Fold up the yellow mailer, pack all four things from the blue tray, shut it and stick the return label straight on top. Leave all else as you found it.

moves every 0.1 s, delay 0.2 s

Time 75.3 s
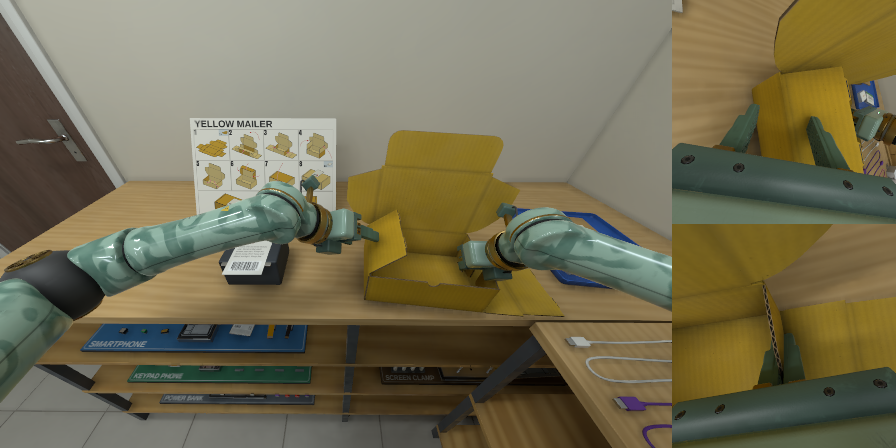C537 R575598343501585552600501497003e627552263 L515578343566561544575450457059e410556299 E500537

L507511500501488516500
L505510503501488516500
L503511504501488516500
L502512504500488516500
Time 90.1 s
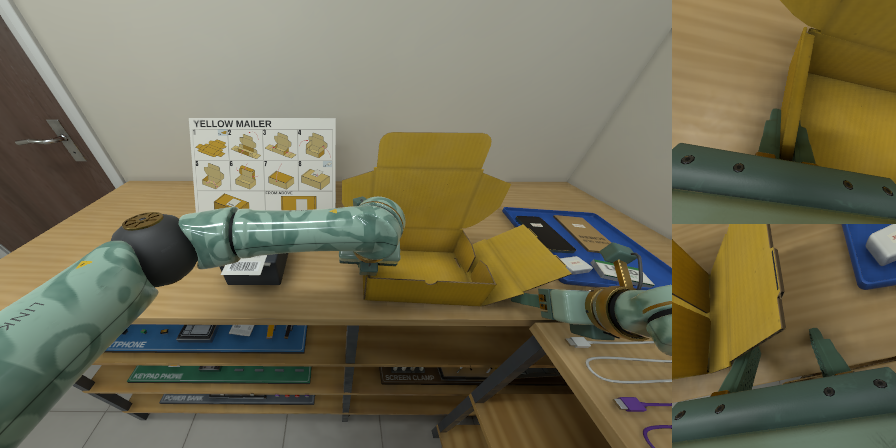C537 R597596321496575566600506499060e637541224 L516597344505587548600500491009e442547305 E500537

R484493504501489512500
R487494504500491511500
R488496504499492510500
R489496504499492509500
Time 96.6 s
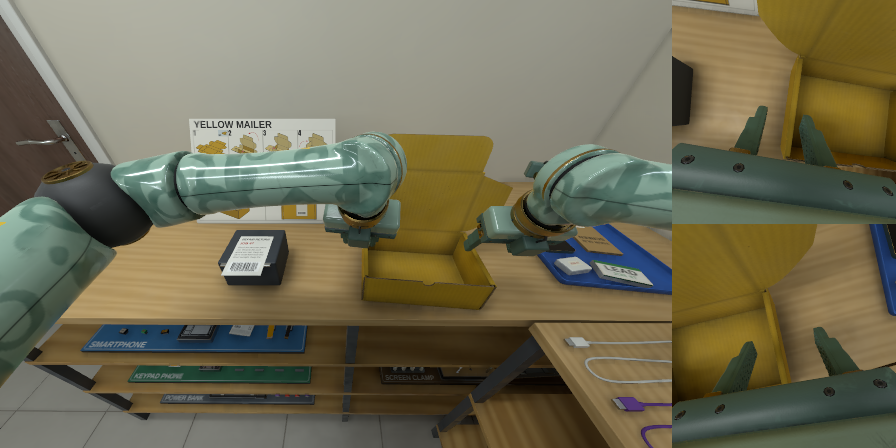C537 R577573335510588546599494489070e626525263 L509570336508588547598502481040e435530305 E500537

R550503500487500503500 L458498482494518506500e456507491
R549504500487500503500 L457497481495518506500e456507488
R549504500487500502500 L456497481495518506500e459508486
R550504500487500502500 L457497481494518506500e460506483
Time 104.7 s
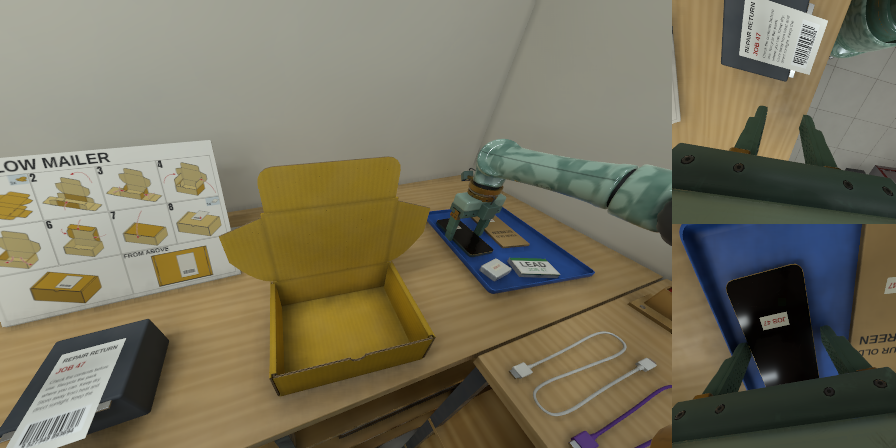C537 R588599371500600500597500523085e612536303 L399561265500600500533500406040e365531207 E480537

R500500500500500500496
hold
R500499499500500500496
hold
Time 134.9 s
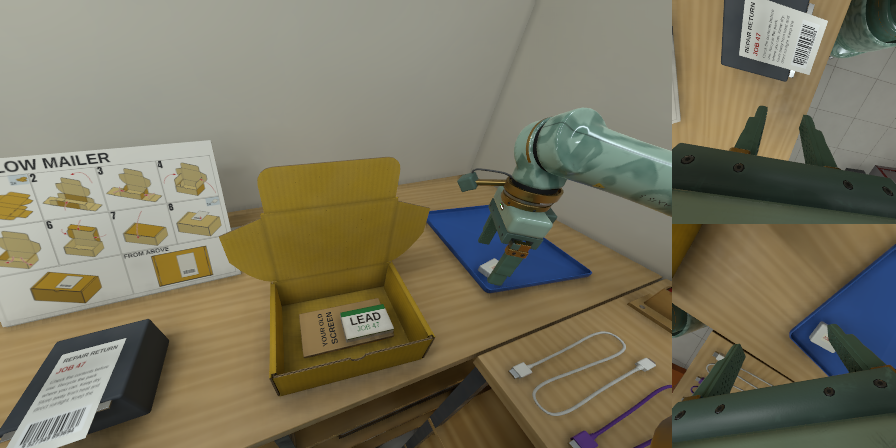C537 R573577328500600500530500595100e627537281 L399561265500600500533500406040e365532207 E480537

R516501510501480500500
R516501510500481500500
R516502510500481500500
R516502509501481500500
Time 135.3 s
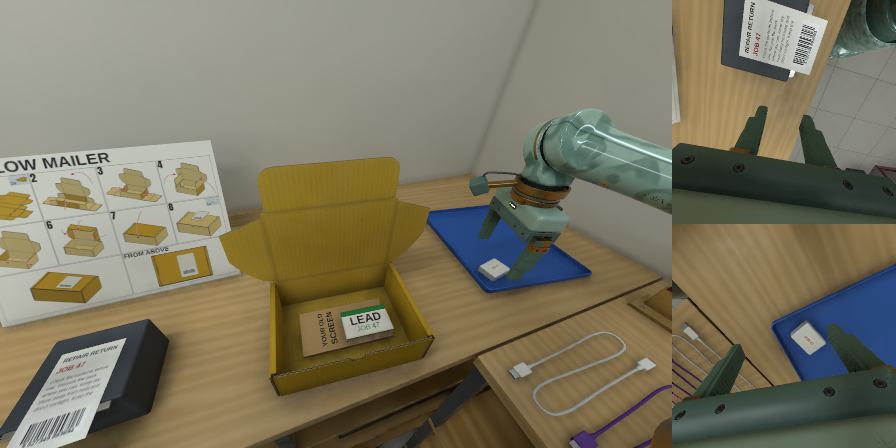C537 R581578332499600500498500600100e628538279 L399561265500600500533500406040e365532207 E480537

R516501509501480499500
R516501509500480499500
R516501510500481500500
R513501507501485500500
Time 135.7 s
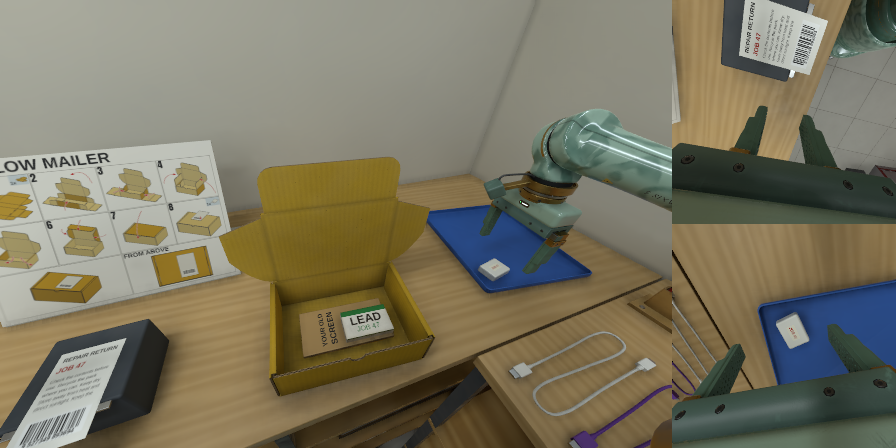C537 R587578336500600500474500597100e629538278 L399561265500600500533500406040e365532207 E480537

R507500503
hold
R499500500500500500500
hold
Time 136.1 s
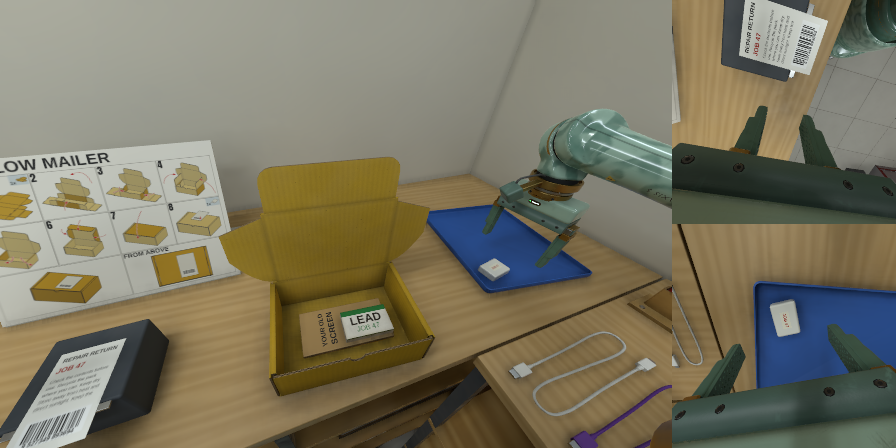C537 R592579339500600500454500589100e629538278 L399561265500600500533500406040e365532207 E480537

hold
R499507499500500500460
R498515499500500500460
R499518500500500500466
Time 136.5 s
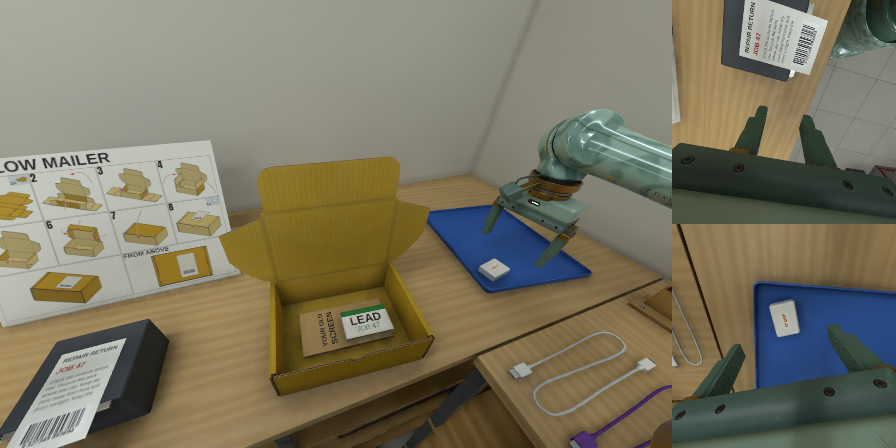C537 R592579339500600500454500589100e629538278 L399561265500600500533500406040e365532207 E480537

R499518500
R498518500
R498519499
R499518499
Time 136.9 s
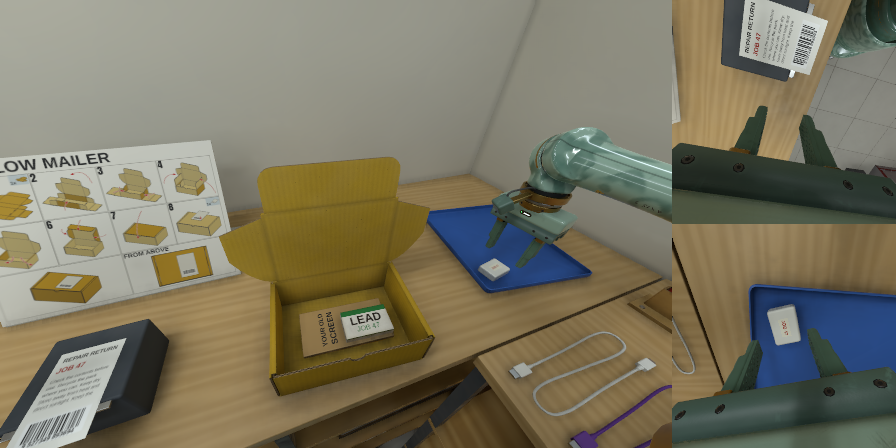C537 R591587339500600500454500589056e629539277 L399561265500600500533500406040e365532207 E480537

R500518499
R500518500
R500517500
R500511500
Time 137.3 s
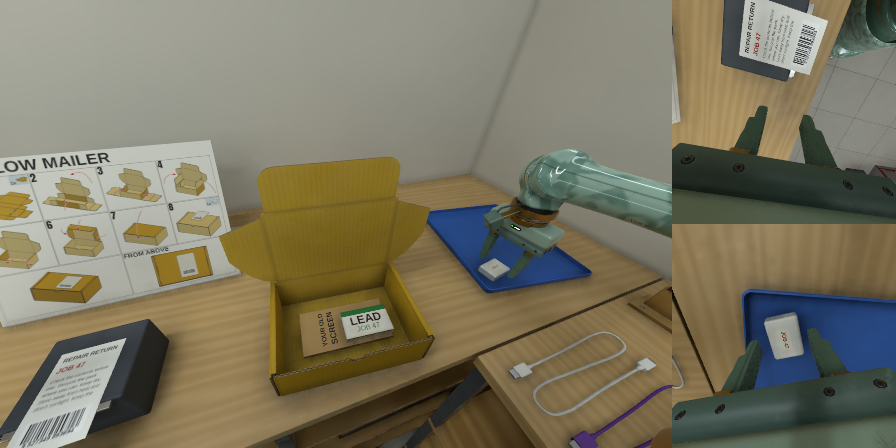C537 R590594339500600500454500589056e629540277 L399561265500600500533500406040e365532207 E480537

hold
hold
R500499499
R500499499500501500496
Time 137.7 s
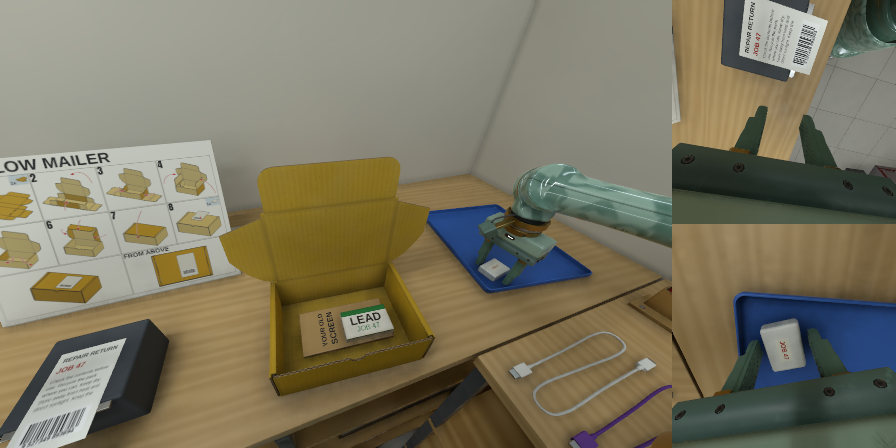C537 R590599339500600500454500589056e629540277 L399561265500600500533500406040e365532207 E480537

hold
R500499500500500500496
hold
R500500500500500500496
hold
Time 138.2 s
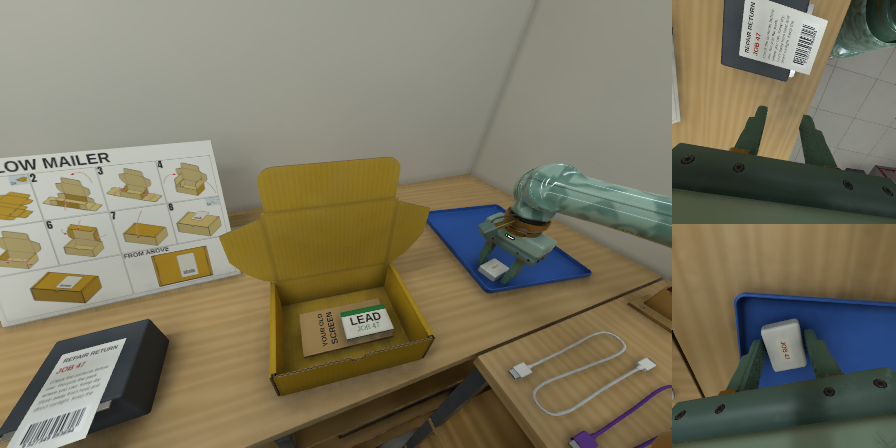C537 R590599339500600500455500589049e629540277 L399561265500600500533500406040e365532207 E480537

R501500499500500500496
hold
R500499499500500500496
hold
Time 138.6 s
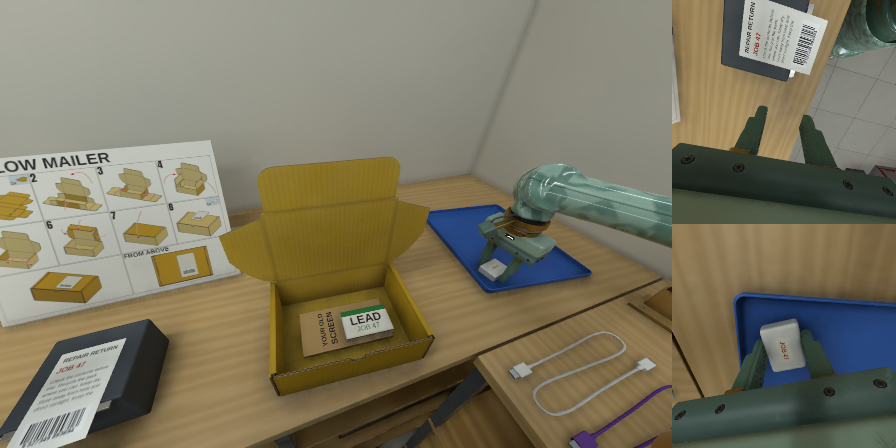C537 R590599339500600500455500589041e629540277 L399561265500600500533500406040e365532207 E480537

hold
hold
R500478500500500500496
R498457499
R489452492500502500500
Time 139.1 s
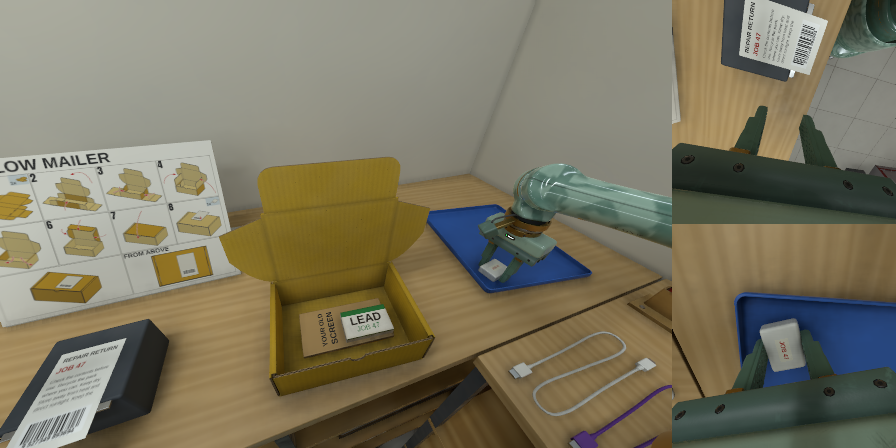C537 R590599339500600500455500589040e629540277 L399561265500600500533500406040e365532207 E480537

R478459485500504500500
R467472479500506500500
R460484474499507500500
R456491471499507500500
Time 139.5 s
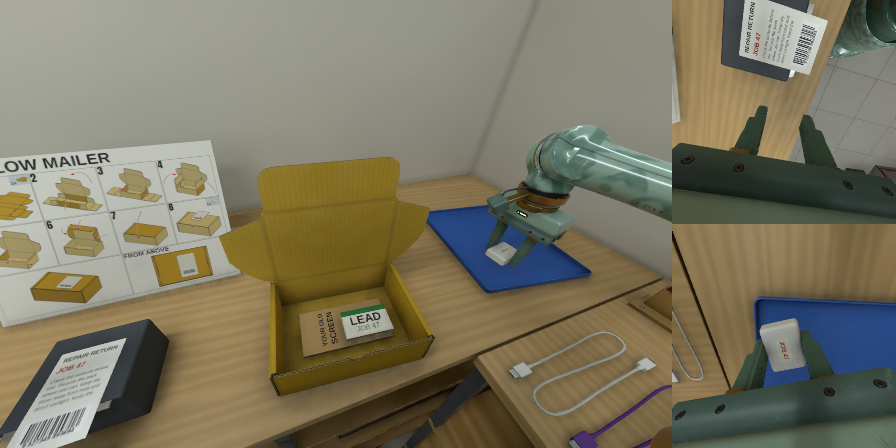C537 R584580335500600501458499591039e628538279 L399561265500600500533500406040e365532207 E480537

R455493471499507500500
R455493471499508501500e489490520 Le499500500
R455493472499507501500e486486523
R454494474500506500500e481483528 Le499499500
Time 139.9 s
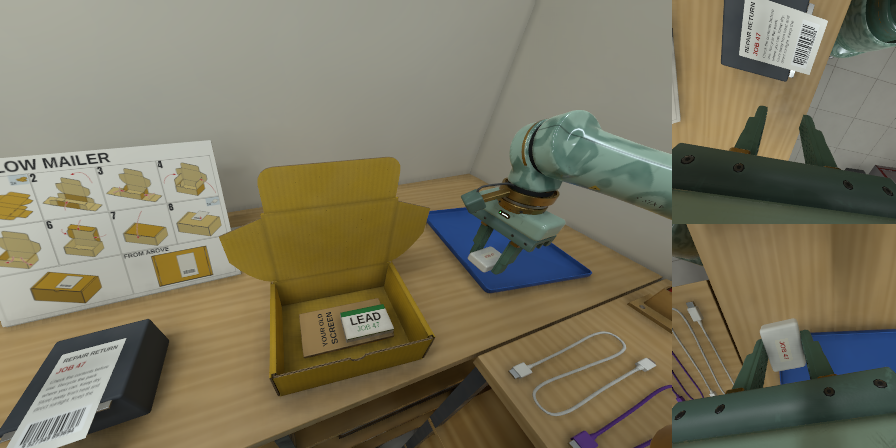C537 R566576324500600500468500595039e625536285 L399561265500600500533500406040e365532207 E480537

R452496475500505500500
R450497479499503501500
R449498481
R449499482499501501500
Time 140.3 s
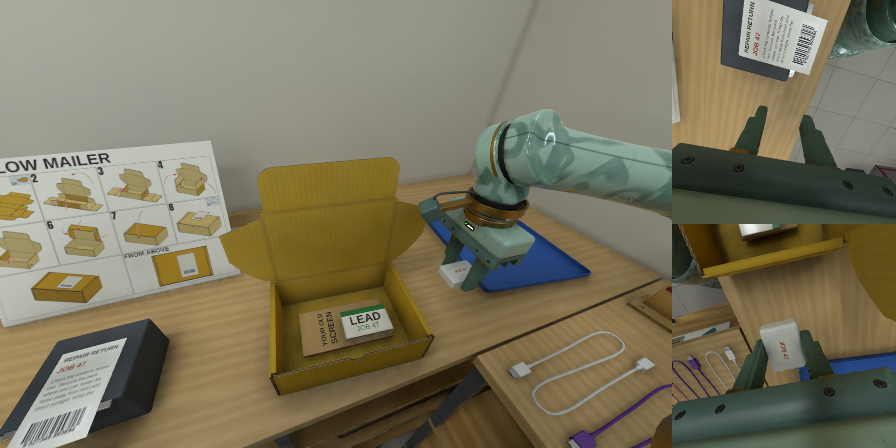C537 R549574315501600501475499597039e618530295 L399561265500600500533500406040e365531207 E480537

R449499482
R449499483500501501500
R449499483
R449500483
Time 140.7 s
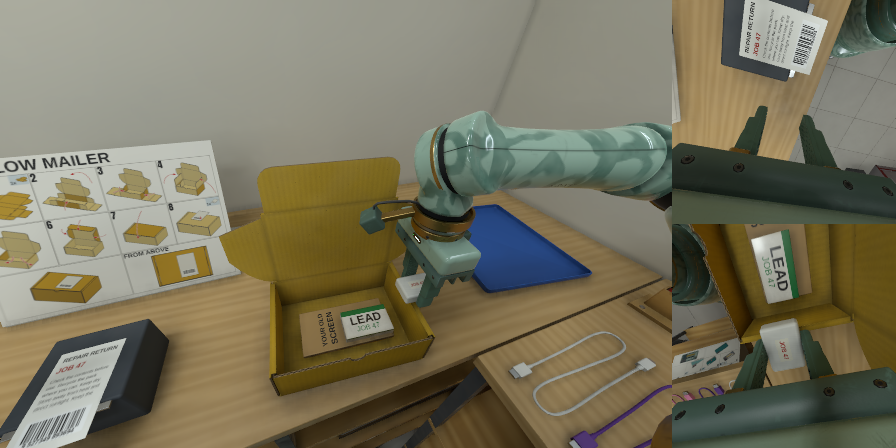C537 R528574307501600500477500597039e601523310 L399561265500600500533500406040e365531207 E480537

R449501483500501501500
R450506484
R454514486
R469530493
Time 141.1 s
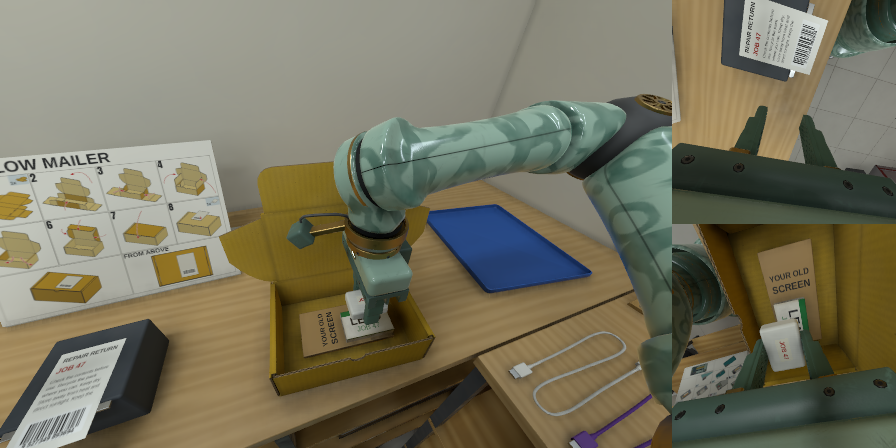C537 R505574300501600500478500598039e571516320 L399561265500600500533500406040e365531207 E480537

R485542499
R496536501
R500523500
R500515500
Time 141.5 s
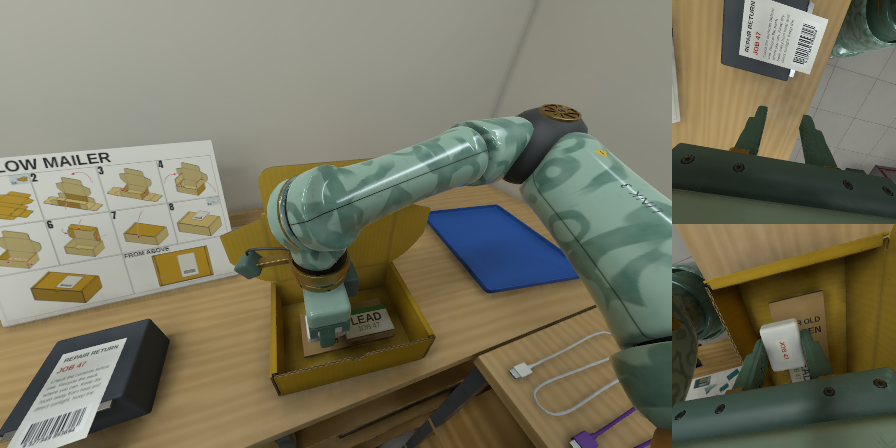C537 R494585298500600500478500598039e562522323 L399561265500600500533500406040e365531207 E480537

R500514500
R500509500
hold
hold
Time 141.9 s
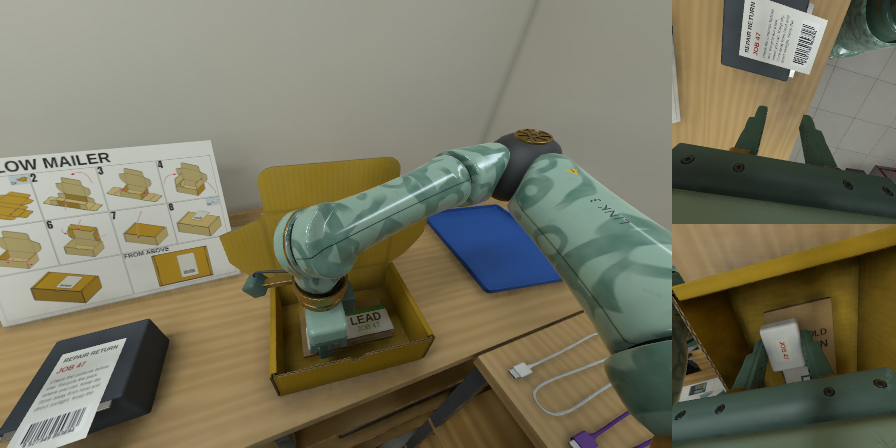C537 R494594298500600500478500598039e561528325 L399561265500600500533500406040e365531207 E480537

hold
R500499500500500500514 L504498507503499496496
R500496499 L508496515506498491500
R501477498 L510495518508498489500
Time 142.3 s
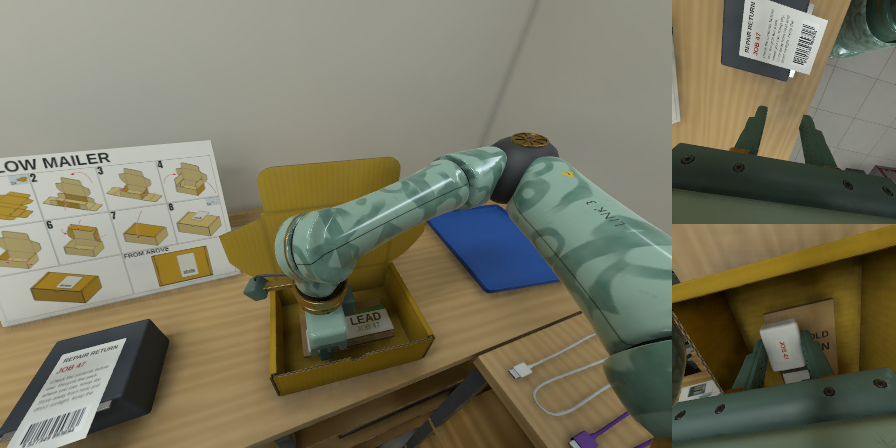C537 R494595298500600500478500598039e561529325 L399561265500600500533500406040e365531207 E480537

R501456496 L510495518508498489500
R503445496500500502500 L510495517508498489500
R506445498500500504500 L510495518508498489500
R511452504499501509500 L510495518508498489500
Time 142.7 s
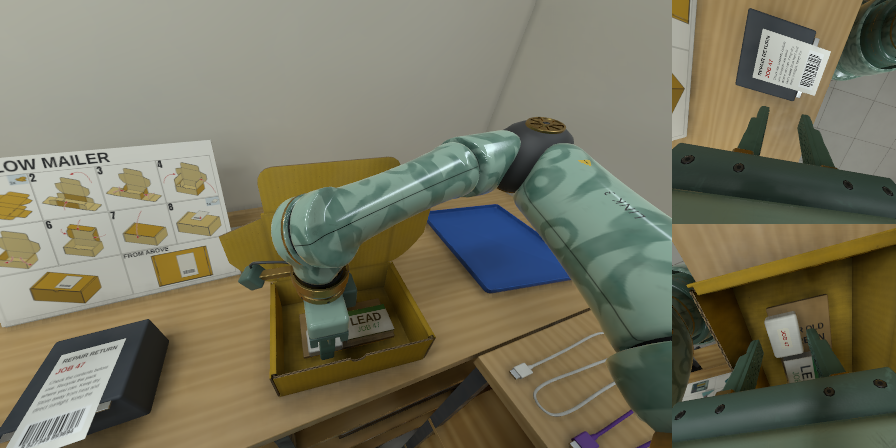C537 R494583297499600500478500598053e563518322 L403559273516598511536504407036e365534208 E480537

R516459509499501515500 L510494518508498489500
R519468511499501518500 L511494518508497489500
R520474512499501519500 L511494518508497489500
R519478512499501519500 L509495517508498489500
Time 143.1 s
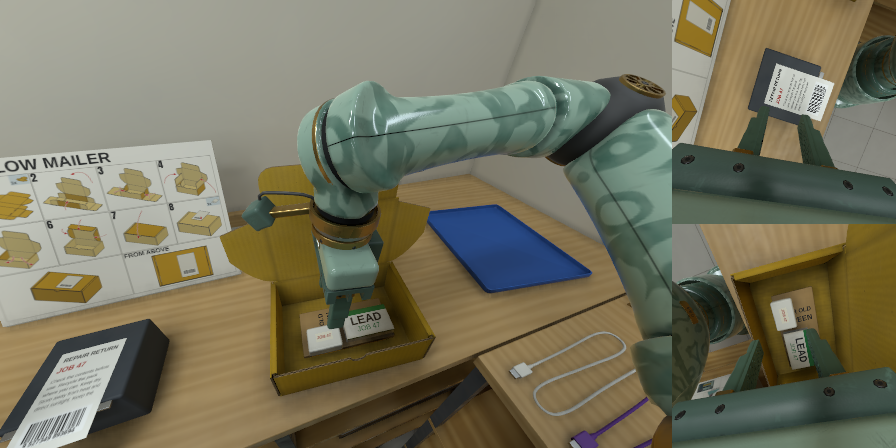C537 R499563299483598500479497598053e582515317 L407557280531593522540508409036e365536208 E480537

R519478513500501519500 L509495517508498489500
R519477513500500519500 L509494517508498489500
R519476512499500519500 L509493517508498489500
R519476512499501519500 L509494518508497489500
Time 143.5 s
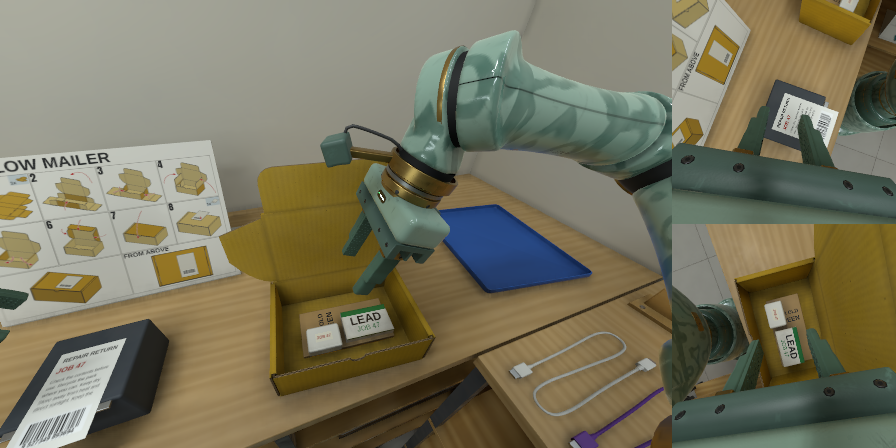C537 R506555304459591499482492598053e599522311 L410555287543585532544511411036e364537207 E480537

R520476513499501519500 L509494518507497489500
R520476512499501519500 L509494517507498489500
R519477512500501518500 L508494516507498490500
R512485508500501512500 L505495510505498493500
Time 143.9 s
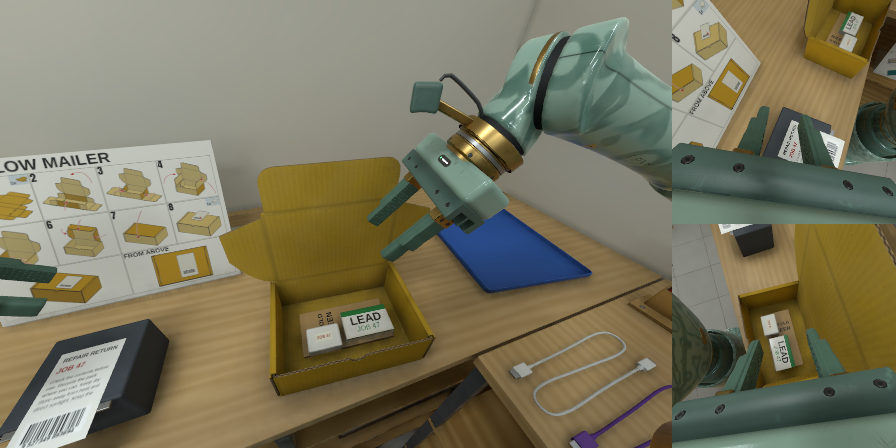C537 R514545309435576499485489598053e616530298 L414553295554573542549513414036e364540208 E480537

hold
hold
hold
hold
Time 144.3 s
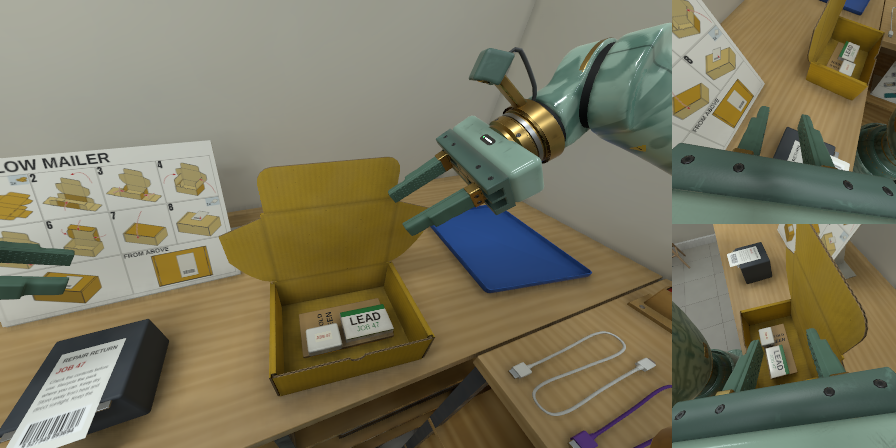C537 R519538313423564500489487598053e623534289 L416551299560564548552513416036e364541208 E480537

hold
hold
L501500499
hold
hold
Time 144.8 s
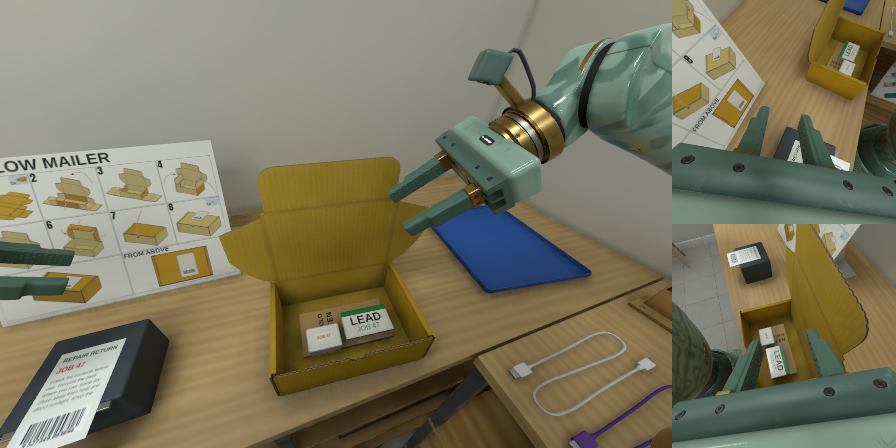C537 R519539313423564500489487598053e623534289 L417551299560564548552513416036e364541208 E480537

hold
B497500499
B487500496
B473500491
B459501487
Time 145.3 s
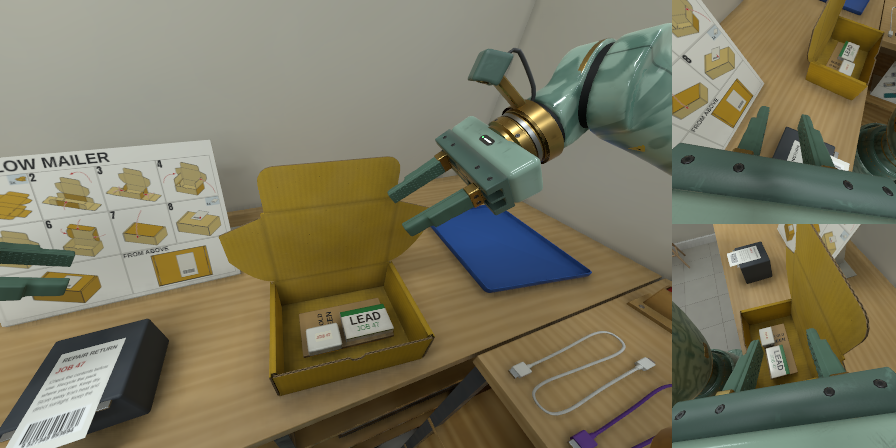C537 R519539313423564499489487599053e623534289 L417551299560564547552513416036e364541208 E480537

B448501484
B441501482
B438501480
B438501480
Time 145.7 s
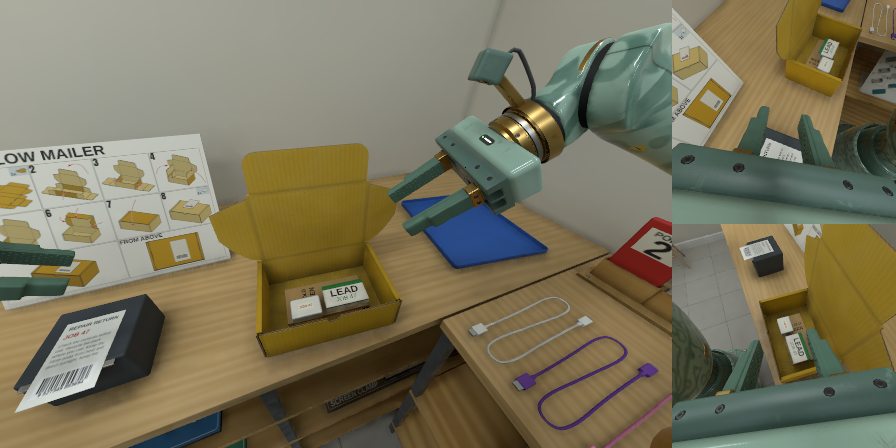C537 R519539313423564500489487598053e621534292 L417551299560564547552513416036e363541210 E480537

B442501482
B449501484
B460501487
B474501491
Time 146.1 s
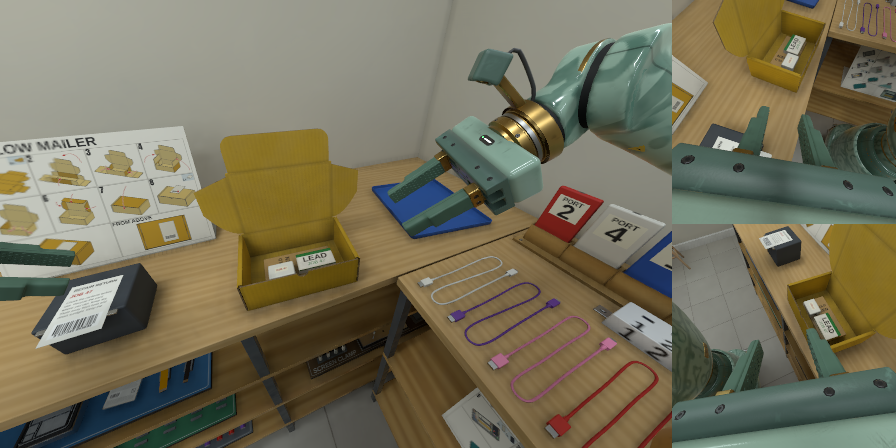C537 R519539313423564500489487598053e621534292 L417551299560564548552513416036e363541210 E480537

B488500496
hold
hold
hold
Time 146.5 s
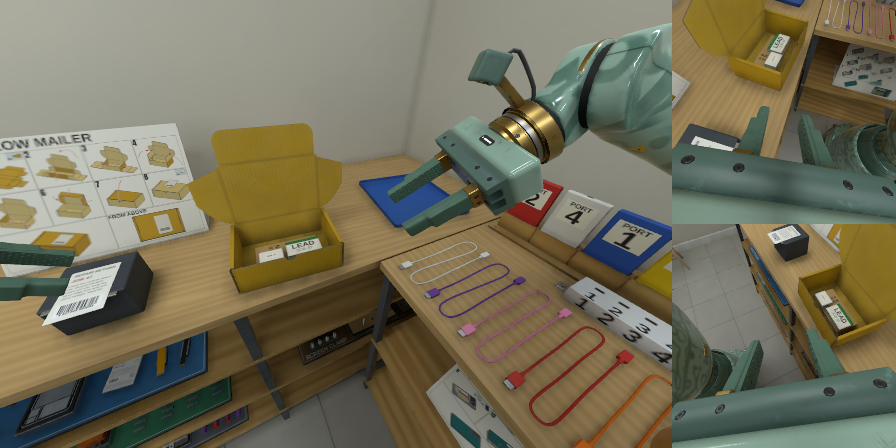C537 R519539313423564500489487598053e623534289 L417551299560564548553513416036e364541208 E480537

hold
hold
hold
E501500
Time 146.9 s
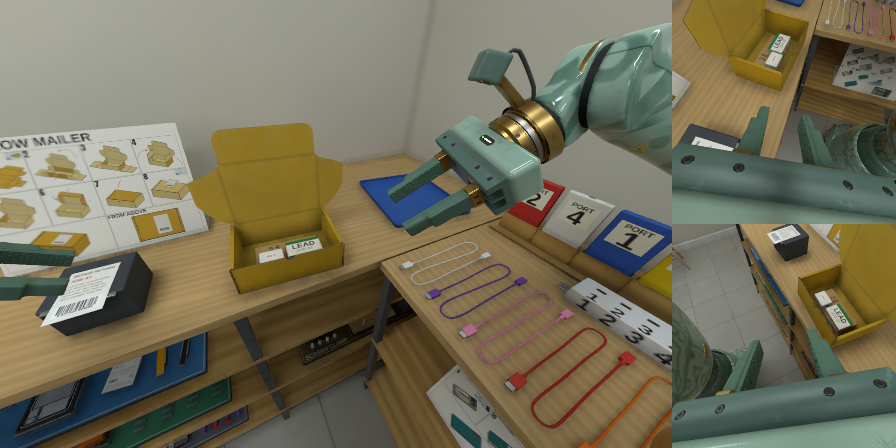C537 R519539313423564500489487598053e623534289 L417551299560564547552513416036e364541208 E480537

E516500
E542500
E568500
E577500
E563500
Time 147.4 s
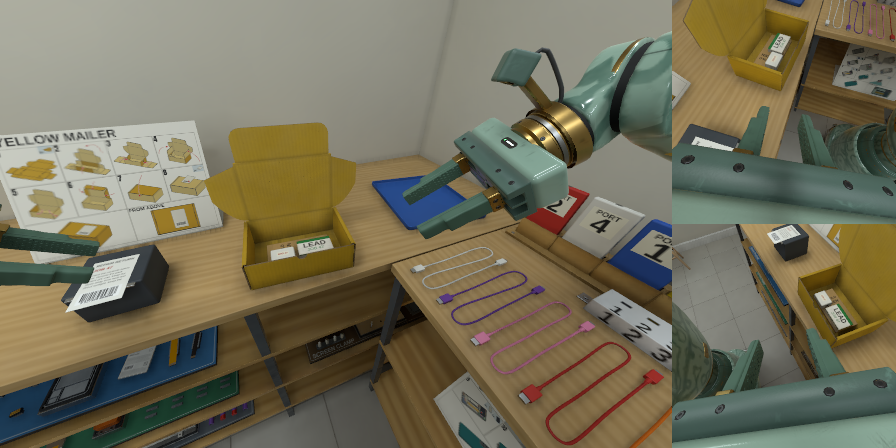C537 R526539311424564507497487599053e627534277 L423551306564564542545513412036e363541220 E485537

hold
hold
hold
hold
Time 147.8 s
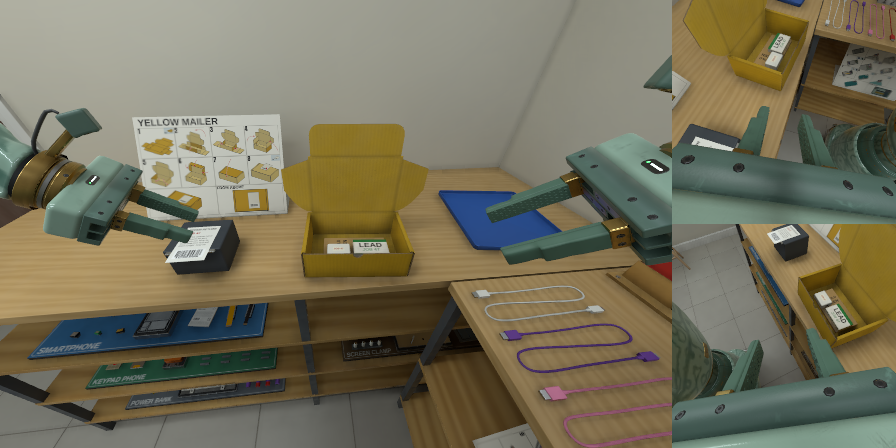C537 R546539301428564526523487597053e635534243 L445551322573564524521513403036e365541255 E500537

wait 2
R501500503500500500483 L501499502
R504503520 L505499514
R507506539 L511500528
R509509551 L514501537
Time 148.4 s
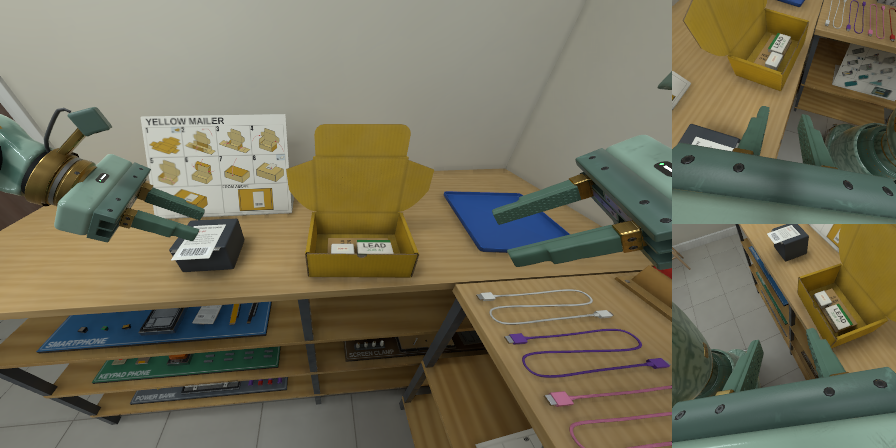C537 R546539301428564526523487596049e635534243 L445551323573564524520513403036e365541256 E500537

R510509552501500500500 L514500538501500500500
R510508550 L513498536
R510507550 L512499536
R510508551501501500500e485502530 L513499537501500500500
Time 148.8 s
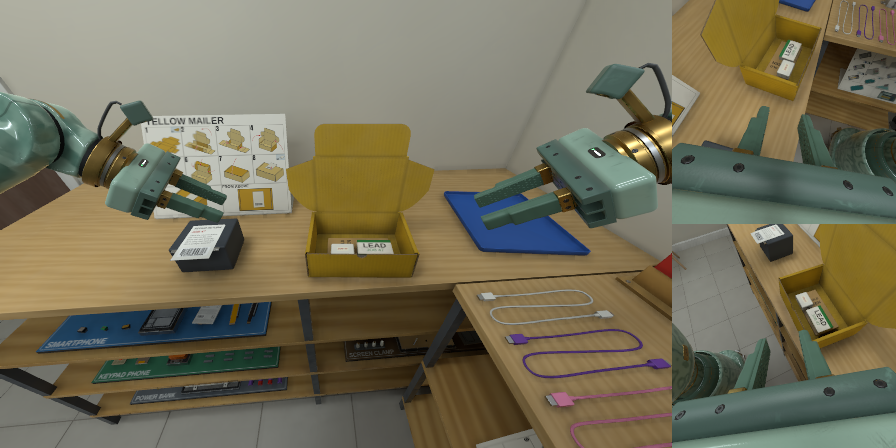C537 R550542320428564525523487597036e632535253 L450551336573564523520513403036e372543269 E500537

R510509552e483500530 L513500537
R510508551e481500530 L513499537502499500500
R510507550502501500500 L513499537
R510508551 L513499537
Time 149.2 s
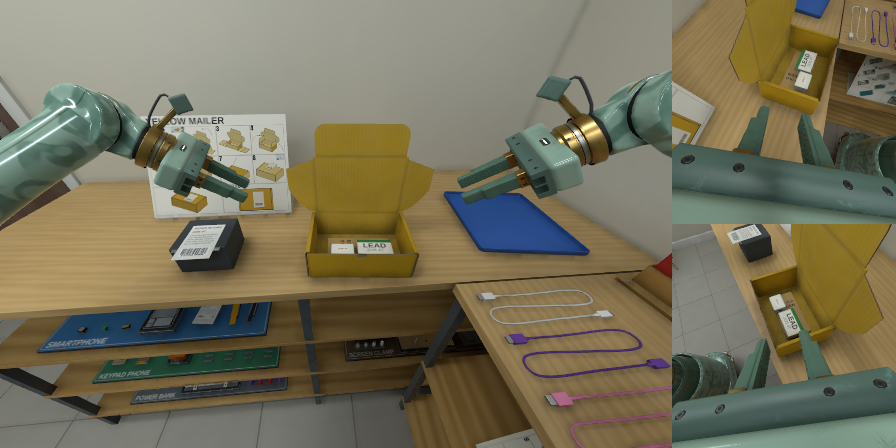C537 R554546341427564526523486596036e626536266 L456551352573564523519514403036e382543282 E500537

R510508552 L513499537501500500500
R510508552 L513499537
R509506548 L512498534
R506504530 L508498521
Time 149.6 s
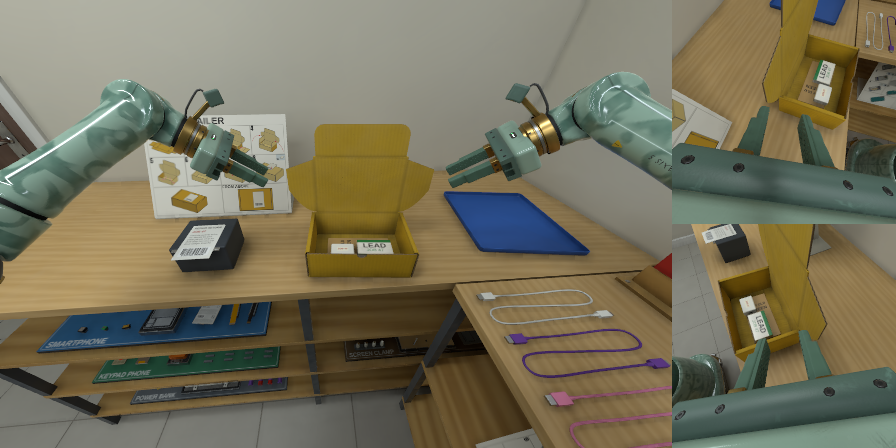C537 R558549362427563527523485596036e615537280 L461552368573564524519515403036e394542293 E500537

R502501511
L499498500
L499498499
R499501500 L501501500
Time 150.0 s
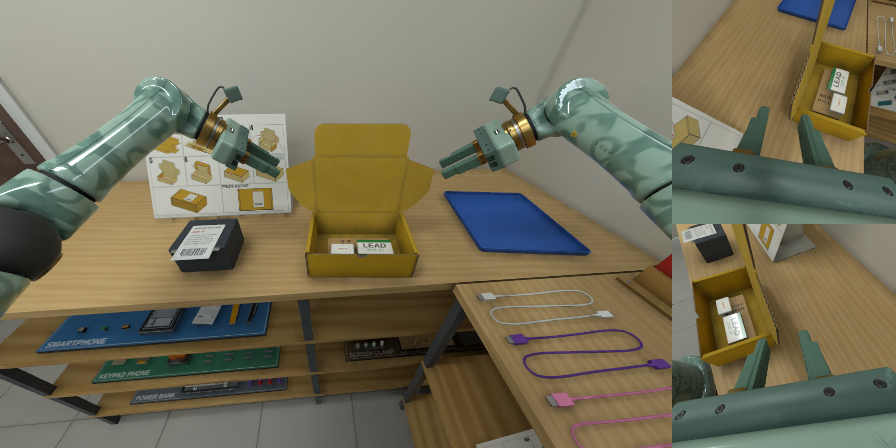C537 R561552375427563527523485596036e603535290 L465552377573564524519515403036e405540298 E500537

R493506499497499499500 L508506499497501500500
R485511499493497499500e482505511 L516511498493502500500
R481515499492496500500e477508514 L520514498492503500500
R481517499492496500500e477509512 L520516499493504501500
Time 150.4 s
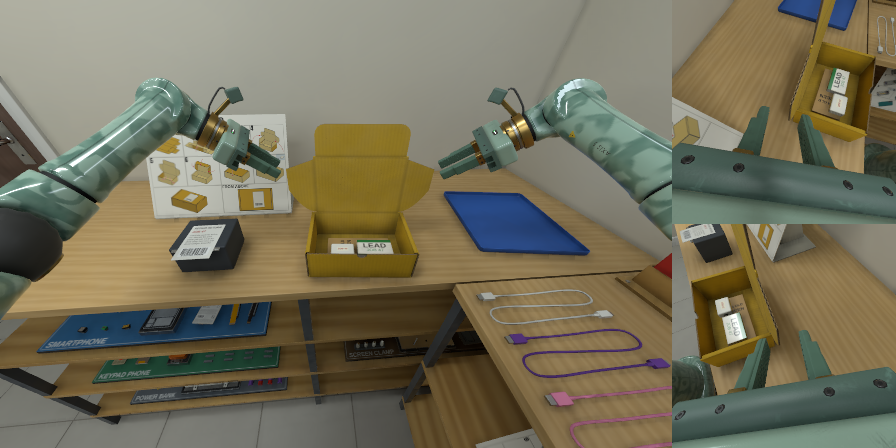C537 R560553376428564526523486596036e602536291 L466552377573564523519514403036e406540299 E500537

R482515498493497500500e479507511 L519516498494504501500
R483515498494497500500e479507510 L518515498494503500500
R489509499 L511510499496502500500
hold
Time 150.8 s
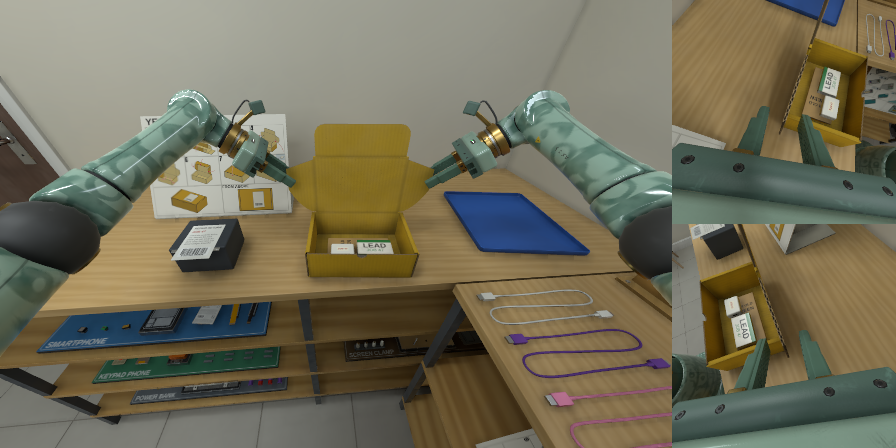C537 R552559375427566515517498598036e593539296 L474559377574566513514503401036e415540302 E500537

R500499499
hold
hold
hold
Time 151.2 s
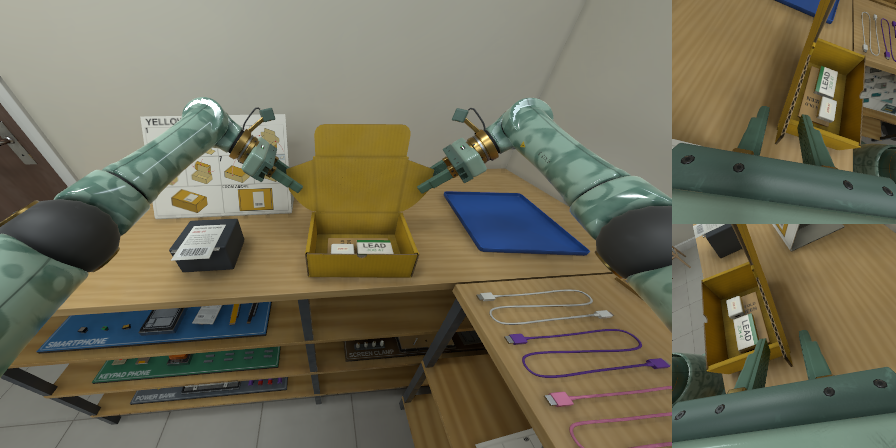C537 R549562375426567512516500599036e590540298 L477562376574567509512500401036e419541303 E500537

hold
L499499500
L499499500
hold
hold
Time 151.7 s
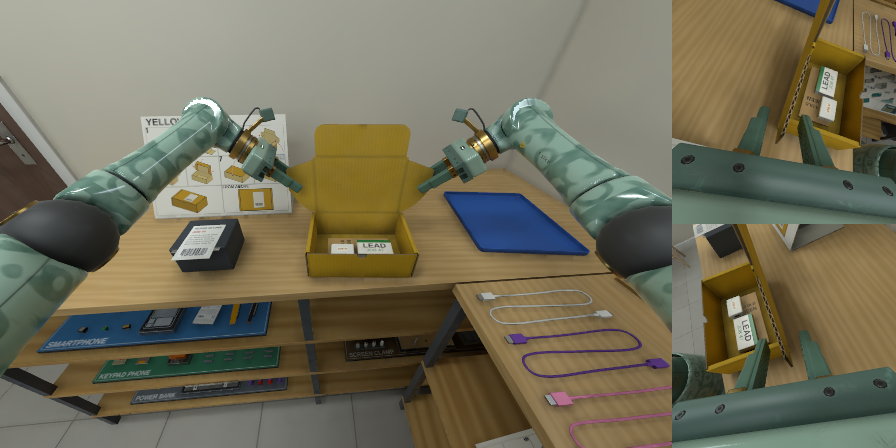C537 R549562375426567512516500599036e590540298 L477562377574567509512500401036e419540303 E500537

R500499499500500500464 L500499499500500500464
hold
hold
hold
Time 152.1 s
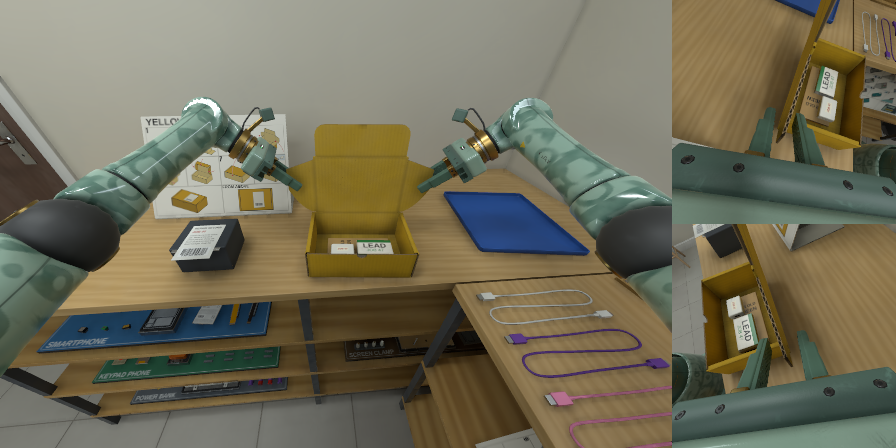C537 R549562375426567512516500599016e590540298 L477562377574567509512500401008e419540303 E500537

hold
hold
R500499498500503500500 L500499498500497500500
R499499494500509500500 L500499495500491500500
R499499491501513500500 L501499491501487500500e465506488
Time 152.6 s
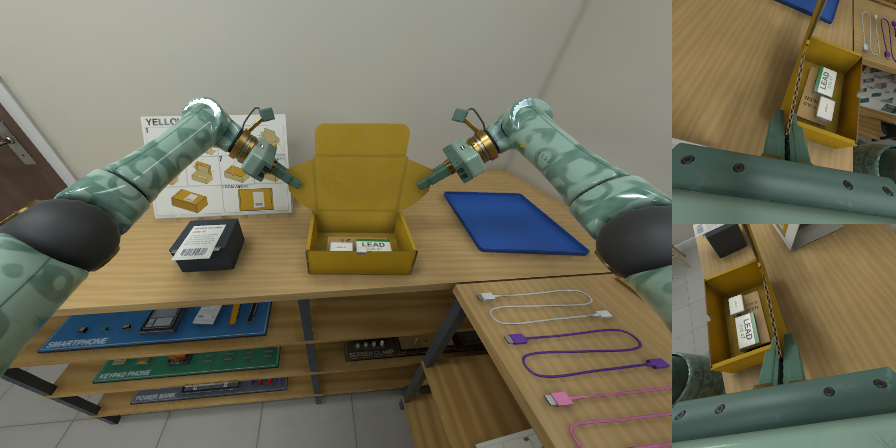C537 R549562375426567512516500599002e590540298 L477562377574567509512500401002e419540303 E500537

R499499489501514500500 L501499489501485500500
R498499490500514500500 L501499490500485500500
R498500492500514500500 L502499493500486500500
R498500493500514500500 L502499494500486500500
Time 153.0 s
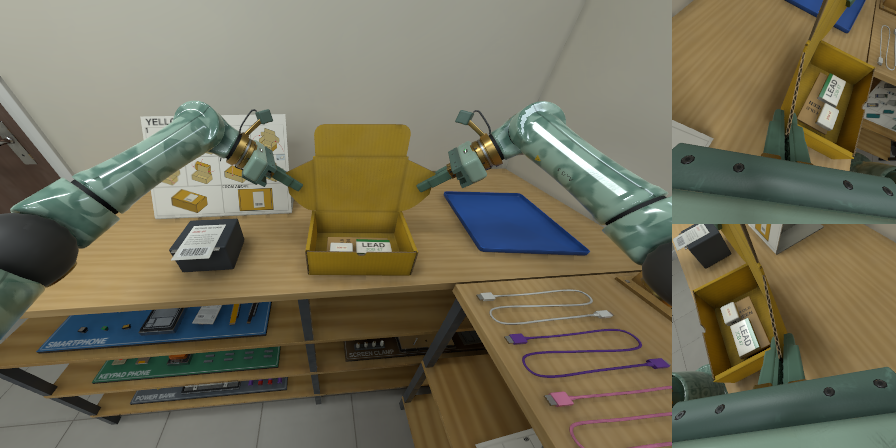C537 R549562372430566527536499593002e604546289 L478562373570567525533501406002e405543298 E500537

R497499494500514500500 L502499494500486500500
R497499494500514500500 L502499494500486500500
R497499495500514500500 L503499495500486500500
R497500495501514500500 L503499495500486500500
